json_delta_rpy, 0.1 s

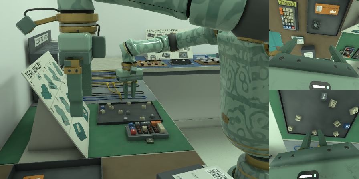R 479 -302 51, 0 0 -100, 92 39 1, 25. L 575 385 257, 0 0 -100, 0 -100 0, 110. Base. Camera 495 866 408, -3 -96 -27, -100 3 0

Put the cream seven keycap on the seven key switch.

{"right": {"position": {"x": 0.2, "y": -1.2, "z": -2.1}, "rotation": {"roll": 0.1, "pitch": 0.1, "yaw": -0.3}}}
